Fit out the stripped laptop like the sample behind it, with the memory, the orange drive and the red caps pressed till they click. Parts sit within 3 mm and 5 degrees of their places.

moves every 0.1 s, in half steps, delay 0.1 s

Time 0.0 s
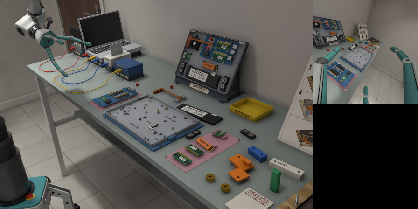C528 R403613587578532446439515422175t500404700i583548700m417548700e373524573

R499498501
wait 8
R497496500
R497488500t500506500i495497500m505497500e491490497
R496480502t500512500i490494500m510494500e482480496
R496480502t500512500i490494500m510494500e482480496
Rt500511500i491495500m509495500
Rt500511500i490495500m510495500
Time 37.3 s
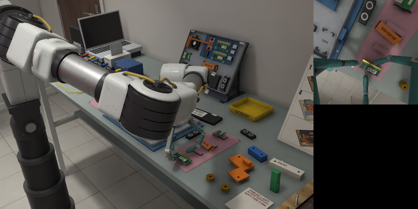C528 R505673477500600500560500420046t500470668i526515668m475515668e490579392

hold
hold
hold
Rt500503500i497499500m503499500
Rt500509500i492496500m507496500
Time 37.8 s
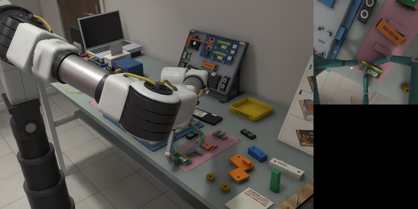C528 R504675477500600500560500420045t500471668i526514668m475515668e490580392

Rt500512500i489494500m510494500
Rt500502499i498499499m502499499
Rt500502498i496498498m504498498
Ri496498497m505498497
Rt500504498i495498498m505497498
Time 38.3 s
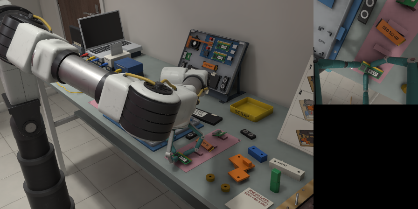C528 R505675477500600500560500420030t500479666i519510667m481511667e490580392

Rt500502499
hold
hold
R497476503
R495458511
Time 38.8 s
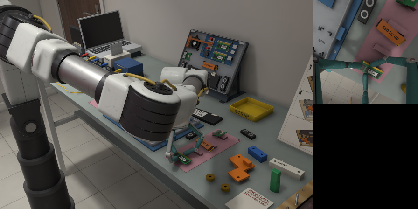C528 R504675477500600500560500420028t500481665i519510666m481510667e490580392

R487448546500500497500t500501500
R478454584e534512557
R471466619501500496500e546526591
R469476639503500494500e549532611
R465484646503500494500
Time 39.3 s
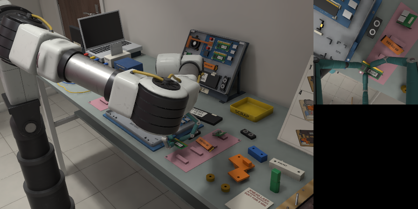C528 R502668490501600501560500420028t500481666i518510666m481510667e494581399

R462490646503500494500
R463498645504500493500
R463504642504500493500
R466510639
R466514631506500494500m505499499
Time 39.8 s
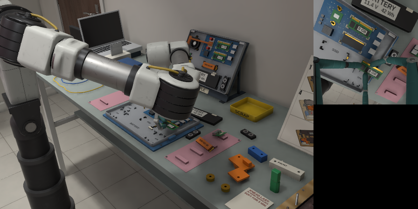C528 R496667518505600503560499420028t500481666i518510666m481510667e502589425

R473516612
R476514588504500496500
R484508557
R489504529i496499499
Rm505499498
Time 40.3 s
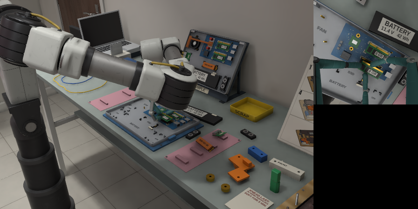C528 R492670537508600504560499420028t500481666i519510667m481510667e503594447

hold
hold
hold
R499504501500498500500
R499510501500496500500
R499514501
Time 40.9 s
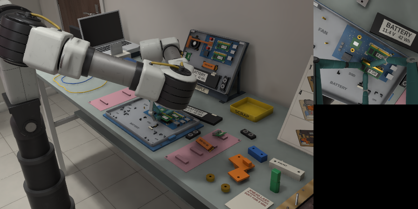C528 R492671538508600505561499421028t500481666i519510667m481510667e502594447

R499512501
R497508500
Ri497499499m503499498
Ri499500500m501500500
Rt500499500i500500499m499500501
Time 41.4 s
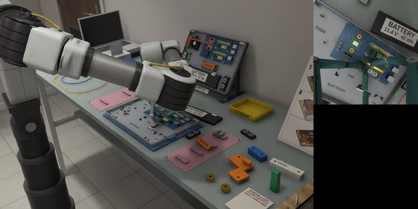C528 R492673538508600505562499421027t500481666i519510667m482510666e502595446

Rt500498500i501501500m498501501
Rt500497500i502501500m497501501
Rt500497500i502502500m497502500
Rt500496500i504502500m496502500
Ri503502500
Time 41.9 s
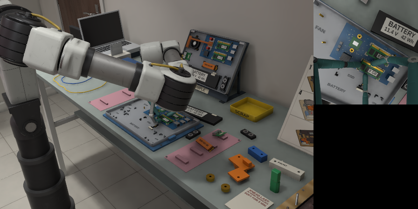C528 R492673538508600505562499421035t500477666i522512667m478511667e502595446

Rt500497501i501501500m499501500
Rm500501500
Rt500498501
Rt500499501m500501500
Ri500501500
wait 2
R500492500499500501500t500501499i498499499m502499499
R501486499t500504498i496497498m504498498
R503484497499500504500t500504500i496498500m504498500
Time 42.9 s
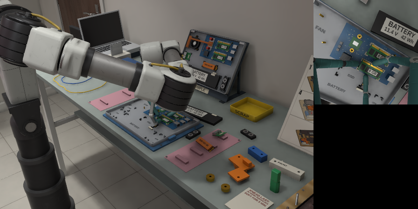C528 R492673538507600505562499421040t500474667i523513667m477513667e502595446

R504488493497500506500t500501500i499499500m501499500
R504494493496500507500t500500502i500500502m500500502
R505496491494500506500t500504501i497498501m503498501
R504498493494500506500
R504496493496500504500t500505500i496497500m504497500
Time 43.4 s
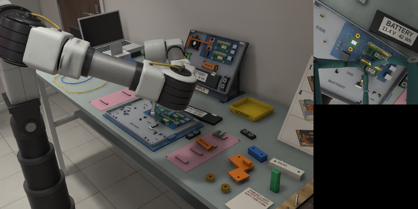C528 R493671536504600503562500421029t500479668i518510668m482510668e503594446

R504498493497500506500t500505500i496497500m504498500
R505500491497500506500t500505500i496498500m504498500
R503508494t500501500i499500500m501500500
R500518497t500503498i496498498m504498498
R497526500t500502500i498499500m502499500
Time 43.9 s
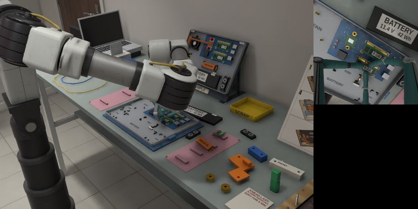C528 R494671534500600501562501421017t500485668i513508667m487508667e503594445

R497528500t500502499i498499499m502499499
R500526497t500503500i497498499m503498499
R501526496497500500500i497498498
hold
hold
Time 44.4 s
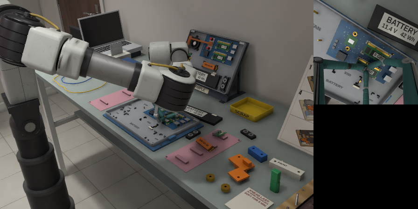C528 R494673535500600501562501421008t500490663i510506665m491506664e502595446

hold
hold
R500526494
R500530494
R500532494
R501532493
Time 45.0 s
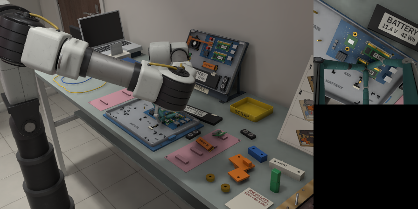C528 R494673535500600501562501422008t500491662i510506665m491506663e502595446

hold
R501534493
hold
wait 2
R501490499
R503478494
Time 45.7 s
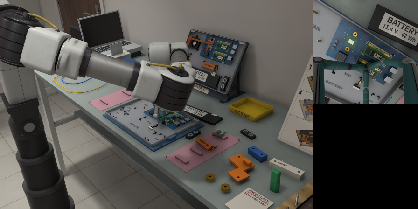C528 R494674536500600501562501422008t500491662i510506664m491506662e502595446

R501456493
R498438496t500501501i498499500m502499500
R494442497t500497503i503502503m497501503
hold
R496484502t500497502m497502502
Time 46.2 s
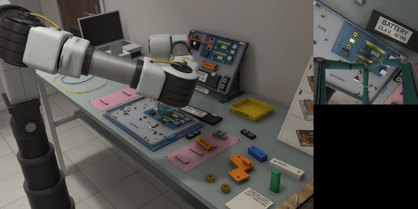C528 R495666534500600500562500421009t500489667i509505667m491505667e503592446

Rt500499500
hold
hold
R496492502
R496482504501500499500
R494474506
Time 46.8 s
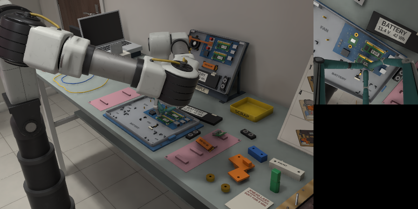C528 R494665534499600500562500421013t500487668i511506668m489507668e504591446

R494470506
R494476506
hold
hold
hold
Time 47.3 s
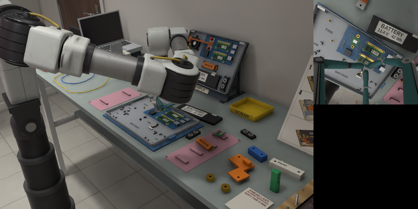C528 R494660535500600501562501421013t500487668i511506668m489507668e504589447

hold
hold
Rt500494506i504502506m496502506
R497498500t500473523i521512523m478512523
Rt500444531i548528531m452528531
Rt500436522i561535522m439535522
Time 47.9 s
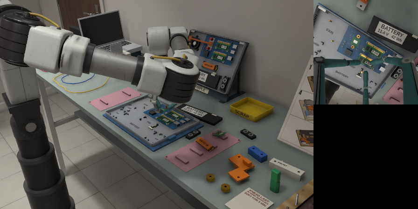C528 R494660536500600501562501421072t500455693i536521692m464521692e504589447

Rt500451507i542524508m458524508
Rt500476500m482510500
Rt500491499i509505499m491505499
Rt500496499
Rt500499499i503502499m497502499
